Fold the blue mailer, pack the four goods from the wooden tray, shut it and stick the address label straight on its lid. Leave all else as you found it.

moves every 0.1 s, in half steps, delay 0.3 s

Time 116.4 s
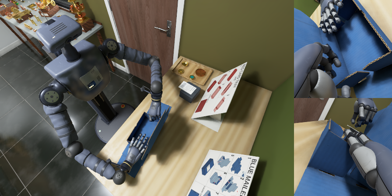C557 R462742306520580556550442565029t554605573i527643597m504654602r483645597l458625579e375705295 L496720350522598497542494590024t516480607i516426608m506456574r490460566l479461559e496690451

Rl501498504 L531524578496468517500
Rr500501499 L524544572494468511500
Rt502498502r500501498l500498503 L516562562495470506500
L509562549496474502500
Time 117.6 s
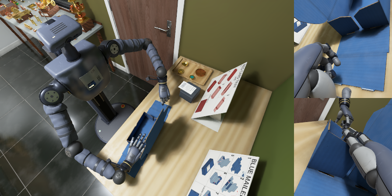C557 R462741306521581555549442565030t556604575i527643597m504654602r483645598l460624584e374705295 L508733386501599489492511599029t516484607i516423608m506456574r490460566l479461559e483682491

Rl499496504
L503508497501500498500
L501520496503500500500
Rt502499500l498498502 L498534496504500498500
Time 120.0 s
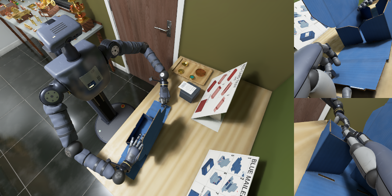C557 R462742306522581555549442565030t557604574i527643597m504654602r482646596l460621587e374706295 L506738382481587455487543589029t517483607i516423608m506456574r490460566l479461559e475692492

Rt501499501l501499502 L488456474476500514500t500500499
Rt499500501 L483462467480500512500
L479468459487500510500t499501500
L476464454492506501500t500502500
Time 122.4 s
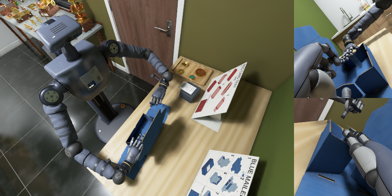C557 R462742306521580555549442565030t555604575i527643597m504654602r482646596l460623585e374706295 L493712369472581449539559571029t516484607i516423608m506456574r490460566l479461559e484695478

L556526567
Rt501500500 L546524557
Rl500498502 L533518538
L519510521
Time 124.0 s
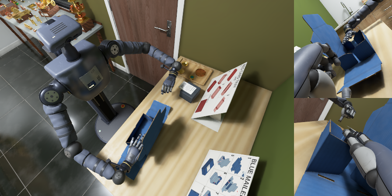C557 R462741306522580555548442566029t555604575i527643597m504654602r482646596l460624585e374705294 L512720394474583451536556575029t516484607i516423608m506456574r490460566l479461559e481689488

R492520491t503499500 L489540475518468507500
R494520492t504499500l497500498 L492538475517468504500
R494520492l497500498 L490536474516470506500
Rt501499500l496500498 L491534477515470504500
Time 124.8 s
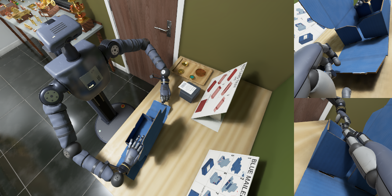C557 R460741303522581555548442566030t555604574i527643597m504654602r482646596l461623586e373704294 L507736386486592463493536593029t516484607i516423608m506456574r490460566l479461559e479684494

R496514502r500499501l499499501
Rr500499500
Rt501499502l500498503
Rt502499502r500501499l501498503 L501502498
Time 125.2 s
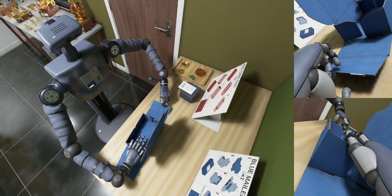C557 R460742303521581555549442565029t551605574i527643597m504654602r482647596l458624582e374704294 L507737385487593464488534593029t516484607i516423608m506456574r490460566l479461559e480684494

Rt501499502r500501498 L498504493503500500500
Rt499500501l501498503 L493508484505500497500
R496514502t499499501r500501497 L488510474507500495500
R495514503r500500499l500498503 L484510466505500497500
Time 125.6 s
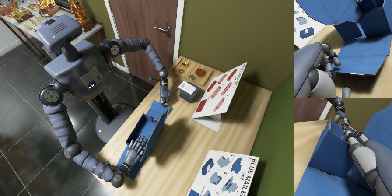C557 R460742303521581555549442565029t551605574i527643597m504654602r482644599l459623583e374704294 L507737385487593464488534593029t516484607i516423608m506456574r490460566l479461559e480684494

Rl500498503 L484504463
Rt501500501r500500501l500498503 L483498465496500502500e507512482
R495514503t503499501l499500501 L483488473488502508500
Rt501500501l499498503 L490472484477502512500
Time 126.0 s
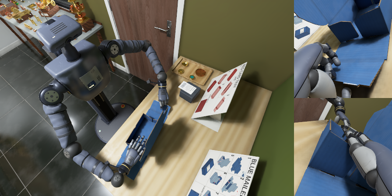C557 R460742303521581555549442565028t549605574i527643597m504654602r482645596l460623584e374704294 L504739379489594468489531595029t516484607i516423608m506456574r490460566l479461559e481686490

R496514502t501499500l499498503 L493464489470504514500
Rt502499500l499496504 L496460489469504516500
Rl499497504 L494456485469506516500
Rl499497504 L486450476469508513500t501500500
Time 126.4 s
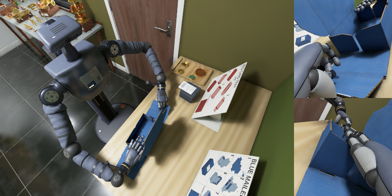C557 R460742303521581555549442566028t550606575i527643597m504654602r482645597l460624584e373704294 L500735374483589457488541590029t516484607i516423608m506456574r490460566l479461559e481688488

Rt502499501 L481446466470510508500
Rt501499501l499498502 L475446458473514504500
Rl500498503 L470450452483518496500t503498498
Rl500498502 L467456446493520486500t503497498e528502461
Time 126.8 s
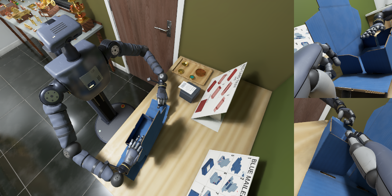C557 R460741303521581555549442566028t550605574i527643597m504654602r482645597l460623585e373704294 L498724370473575439488560579031t514486608i516423608m506456574r490459567l479460560e475696488

L464464444498522480500t504497498r500501499e540494455
Rl500497504 L461472441502524478500t504497498
Rl500498502 L459482437505524478500t503497498
L458488434507522480500t503497498r500501499
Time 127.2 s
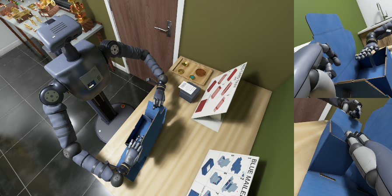C557 R460741303522581555548442566029t550605575i527643597m504654602r482645597l460623585e373704294 L491713360469570436504568573031t514485607i516423608m506456574r490459567l479460560e477700480

L465494442506518484500
Rl500498501 L473498457503512490500r499502498
L487502481502508494500t499498499
L505506509r500500501
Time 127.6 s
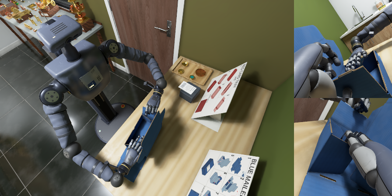C557 R460741303522581555549442565029t550605574i527643597m504654602r482645597l460622586e373704294 L482709348471578445529562573030t518484607i516423608m506456574r490459567l479460560e486699467

Rt500500501l500498502 L523510538501502498500t498501500r500499501
L536514563501502498500
L543516577500504497500t499502501m500500501
Rt500499501 L546514582500506497500e490476559
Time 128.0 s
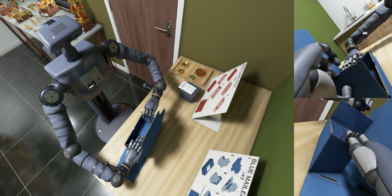C557 R460742303521580556549442565028t550605574i527643597m504654602r482645597l460621586e373704294 L480710346471580447535560572027t518481606i516423608m506456574r490461566l479461559e488699462

Rt499500501 L549508582501504498500
L549498582504502498500
Rt500499501l499499502 L550500581t500501500
Rt500499501 L554510576
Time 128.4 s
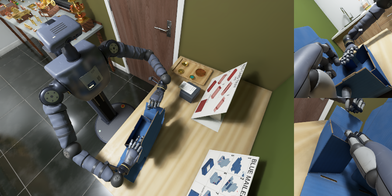C557 R460742303521580556549442565028t551605574i527643597m504654602r482645597l460621586e373704294 L490712363472581448539559571029t516483607i516423608m506456574r490460566l479460560e485696474

L556522573
Rl500500501 L556526570e495482522
L548524558e498486514
Rt500500501l500499501 L534518541e499492507
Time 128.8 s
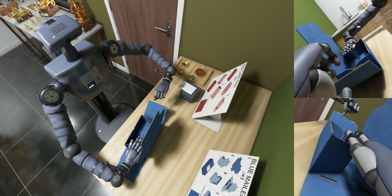C557 R460742303521580556549442565028t551605574i527643597m504654602r482645597l460622586e373704294 L501713381472582449540558571030t516484607i516423608m506456575r490460566l479460560e483690484

Rl500497503 L519512521
Rl500496505 L509504508
Rl500498501
Rt500499500
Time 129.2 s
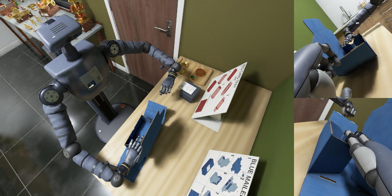C557 R460741303522581555548442565029t552605575i527643597m504654602r482645597l460624584e373704294 L510717392472582449539558571030t516484607i516423608m506456575r490460566l479460560e482687488

hold
Rt502499500l500495504 Lt500500501i500499502
Rt502499500l499499500 Lt501504508i500493510m500499511
Rt501500500l499499499 Lt502513515i502482516m499486535
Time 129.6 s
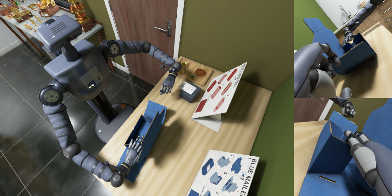C557 R460741303522581555548442566029t551605575i527643597m504654602r482645597l460623585e373704294 L510718393472582450540558572030t516484607i516423608m506456575r490460566l479460560e482687488

Rl499500498 Lt498522515i505477513m499463547
Rt499500500l499500498 Lt498522508i507482506m501443537
Rl499500498 Lm501457515
Rl499500497 Lt499507499i503497500m501473502
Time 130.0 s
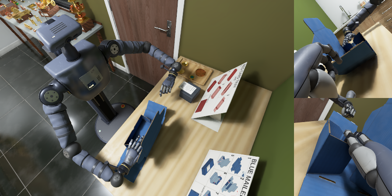C557 R460741303522581555548442566029t553604574i527643597m504654602r482645597l460622587e373704294 L510718393472582450540558572040t518489616i516413619m506455589r490460566l479460560e482687488

Rl499500497 Lm500488499
hold
Rl499503495
Rl499500500
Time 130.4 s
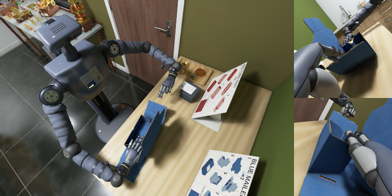C557 R460742303521581555549442565028t550605573i527643597m504654602r482645597l460623584e373704294 L510718393472582450540558572096t515512623i523394624m506398626r490460566l479460560e482687488

Rt501499502l500499501
Rt502498502l501498503
R497512503t501499503l501499503
R499512502l501499503
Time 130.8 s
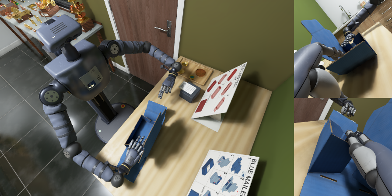C557 R460742303520580556550442565028t550606573i527643597m504654602r482645597l459625580e373704294 L510718393472582450540558572096t515512623i523396625m506393625r490460566l479460560e482687488

R499514502l501498504
R500516500t499499502
R500518500
R502518501t500498502l499498503
Rt501498502l499497504
